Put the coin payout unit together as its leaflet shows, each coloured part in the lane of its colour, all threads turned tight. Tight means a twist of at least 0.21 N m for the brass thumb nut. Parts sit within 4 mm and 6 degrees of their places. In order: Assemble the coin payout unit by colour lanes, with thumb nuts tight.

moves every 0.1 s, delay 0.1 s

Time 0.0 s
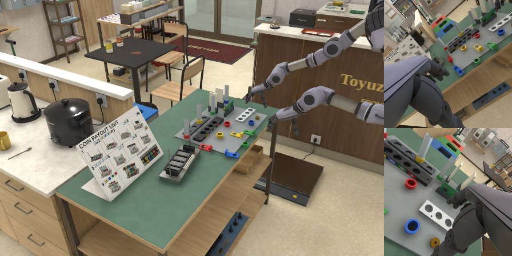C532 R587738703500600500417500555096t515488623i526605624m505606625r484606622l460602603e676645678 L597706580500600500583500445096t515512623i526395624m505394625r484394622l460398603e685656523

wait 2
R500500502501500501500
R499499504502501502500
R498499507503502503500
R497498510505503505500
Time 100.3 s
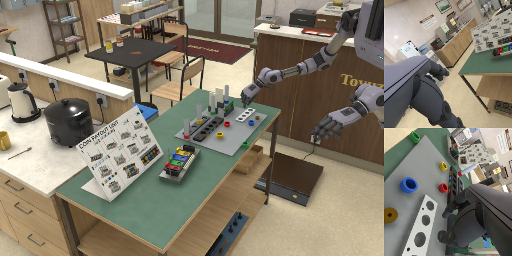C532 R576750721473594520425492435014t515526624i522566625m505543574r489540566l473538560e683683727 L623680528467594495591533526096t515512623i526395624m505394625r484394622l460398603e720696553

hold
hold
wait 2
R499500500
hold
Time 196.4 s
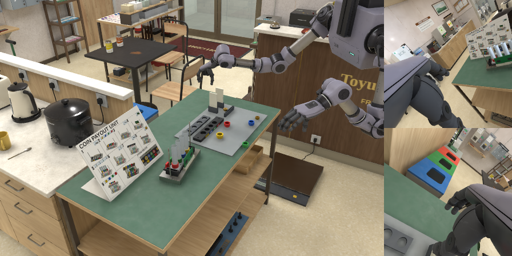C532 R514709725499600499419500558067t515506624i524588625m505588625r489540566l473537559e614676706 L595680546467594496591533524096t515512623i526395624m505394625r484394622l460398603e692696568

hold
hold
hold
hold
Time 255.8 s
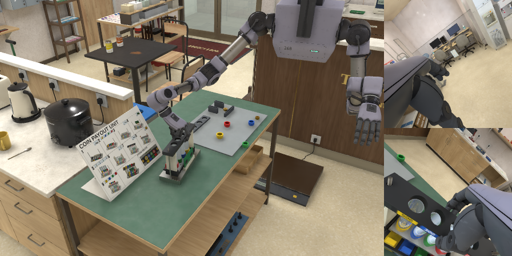C532 R476726599499600500592501462048t515516624i523579625m505579625r488542556l472541551e515668654 L651680523483594471536533587096t515512623i526395624m505394625r484394622l460398603e692696614

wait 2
Rt501517497i500492499m500491498
Rt500501500i500499500m500499500
Rt500499500i500501500m500501500
hold
Rt500501500i500501500m500501500
Rt500500499i500501500m500501500
Rt500496500i500505500m500505500
Rt500491500i501508500m500508500r500498505l500498504
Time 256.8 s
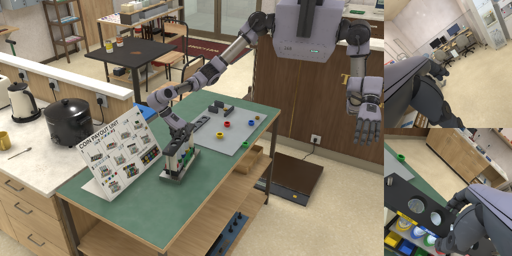C532 R476726599499600500592501462054t514513624i524581625m505581626r488542556l472541551e515668654 L651680523483594471536533587096t515512623i526395624m505394625r484394622l460398603e692696614

Rr500498506l500499504
Rt501497500i500502500m500502500r500498506l500499504
Ri500499500m500499500r500500505l500499504
Rr500500504l500499504
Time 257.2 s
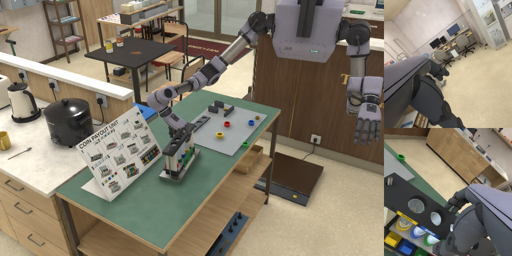C532 R476726599499600500592501462068t515505624i524588626m505588626r489540563l473539555e515668654 L651680523483594471536533587096t515512623i526395624m505394625r484394622l460398603e692696614

Rt500501500i500499500l500499503
hold
R500494500
R500485500
R502475500500501500500
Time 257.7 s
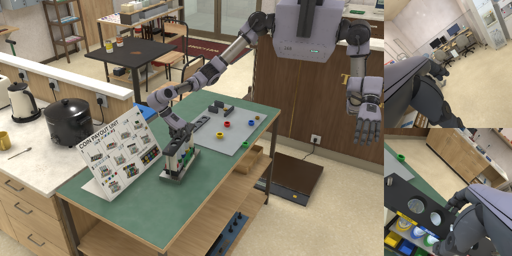C532 R476725599499600500592501462066t515506624i524587626m505587626r489540566l473538559e515668655 L651680523483594471536533587096t515512623i526395624m505394625r484394622l460398603e692696614

R508469497500503500500
R513471495500505500500
R517478493500506499500
R515486494500506499500
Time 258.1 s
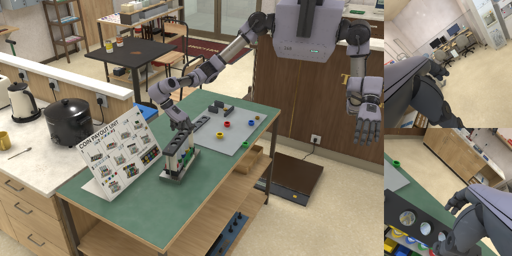C532 R478715598498600501591502459066t515506624i524587626m505587626r489540566l473538559e513668661 L651680523483594471536533587096t515512623i526395624m505394625r484394622l460398603e692696614

R509493497
R503498499500501499500
hold
hold
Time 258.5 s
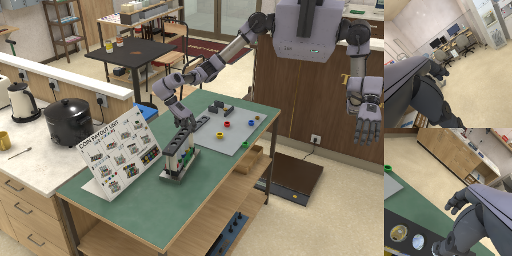C532 R483710596499600501589502453066t515506624i524587626m505587626r489540566l473538559e513669664 L651680523483594471536533587096t515512623i526395624m505394625r484394622l460398603e692696614

B500500498
B499501492
B498503483
B496504474
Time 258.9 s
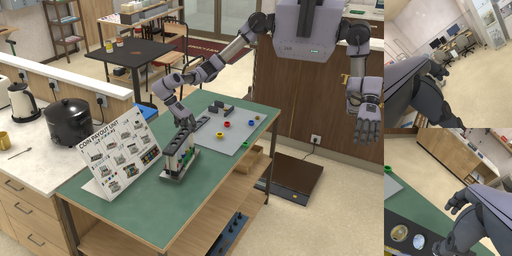C532 R483710597499600501588501453066t515506624i524587626m505587626r489540566l473538559e513669665 L650680522483594471536533587096t515512623i526395624m505394625r484394622l460398603e691696614

B495506465
B494507457
B494508448
B493509441
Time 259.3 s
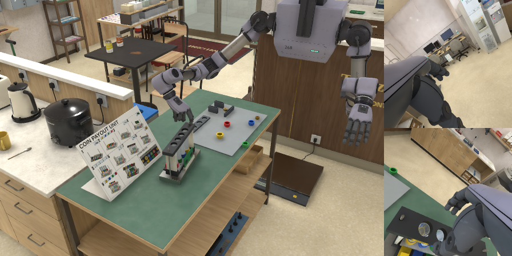C532 R480710612499600501583501445066t515506624i524587626m505587626r489540566l473538559e517669677 L640680522480594473544533583096t515512623i526395624m505394625r484394622l460398603e689696609

B492510435
B491512428
B490512423
B490513420
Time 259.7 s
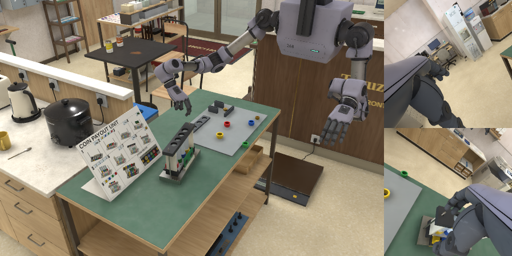C532 R479710642499600501572501431066t515506624i524587626m505587626r489540566l473538559e527669698 L620680524476594477559533574096t515512623i526395624m505394625r484394622l460398603e684696601

B490513418
B490514414
B489514412
B489514412
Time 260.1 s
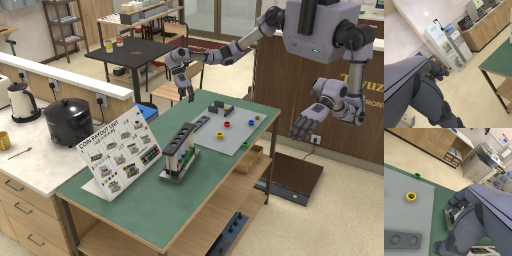C532 R485710674499600501556501417066t515506624i524587626m505587626r489540566l473538559e545669723 L599680530472594482572533560096t515512623i526395624m505394625r484394622l460398603e676696591

B489514413
B490514415
B490513419
B491512423
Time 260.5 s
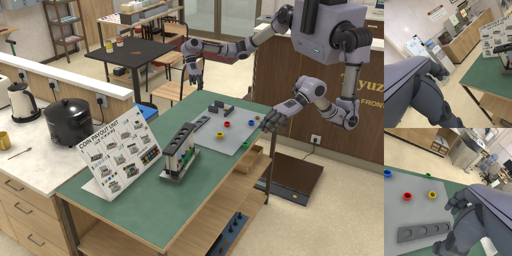C532 R502710716500600501531501405066t515506624i524587626m505587626r489540566l473538559e571669744 L572680546468594491586533538096t515512623i526395624m505394625r484394622l460398603e664696584

B491512427
B491511432
B492510439
B493508446
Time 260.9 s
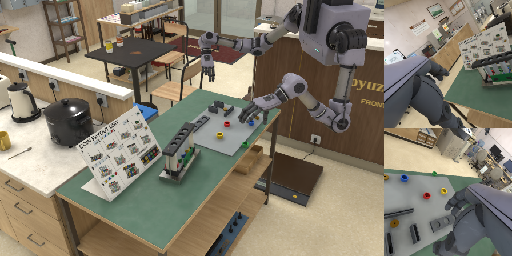C532 R523710743500600501511501401066t515506624i524587626m505587626r489540566l473538559e596669756 L555680562467594498592533519096t515512623i526395624m505394625r484394622l460398603e654696580

B495507454
R500500500 B495506462
B496505471
B497503480
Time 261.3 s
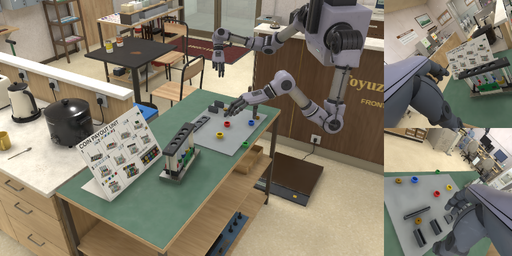C532 R539710758500600501497501400066t515506624i524587626m505587626r489540566l473538559e614669761 L547680575467594502594533506096t515512623i526395624m505394625r484394622l460398603e646696579

B499501489
hold
hold
hold
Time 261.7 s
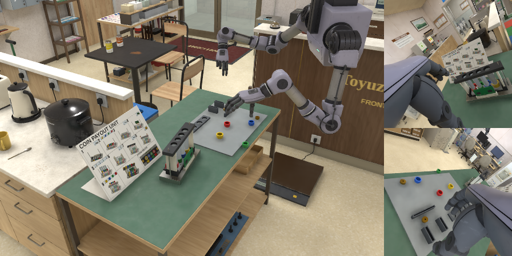C532 R545710762500600501493501400066t515506624i524587626m505587626r489540566l473538559e619669762 L544680579467594504594533502096t515512623i526395624m505394625r484394622l460398603e644696579

hold
hold
R500508491500503500500t500504500i500497500m500496500
R501518480500506500500t500508500i499494500m500493500
R502528470500509500500t500510500i499491500m500490500
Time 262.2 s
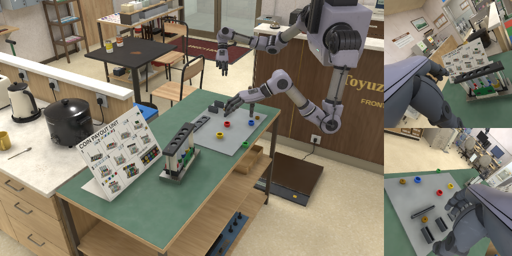C532 R544711761500600501492501400064t515507624i524586626m505586626r489540566l473538559e619669762 L544680579466594504594533502096t515512623i526395624m505394625r484394622l460398603e645696578

R502533466499511500500t500505500i500495500m500495500
R502538466499511500500t500503500i500495500m500495500
R502542468500510501500t500503500i500496500
R501546474500509501500t499500500i500499500m500499500
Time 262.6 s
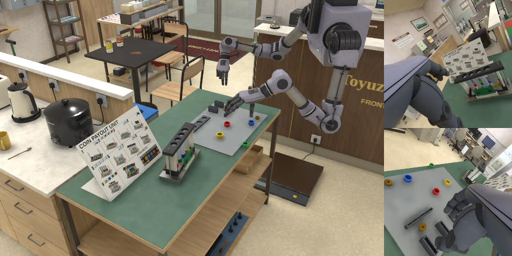C532 R545724748501600500478500403047t515515624i523578626m505577626r489540566l473538559e625678754 L544680579467594504594533502096t515512623i526395624m505394625r484394622l460398603e644696578

R501548480500507501500t500507499i500496499m500496499r500500499l500500499
R501544489t500501500i500499500m500499500r500500501l500500501
R500536494t500502500i500498500m500498500r500500501
R499524499t500499500i500501500m500501500l500500501
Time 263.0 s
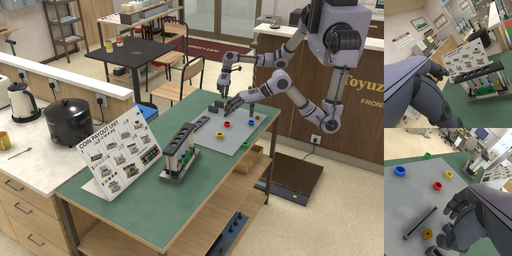C532 R545741740500600500468500405040t515520624i523574625m505574625r489540565l473538559e627685744 L544680579467594504594533502096t515512623i526395624m505394625r484394622l460398603e644696579

R500515500500501500500
R501507500
R501503500500500500500
hold
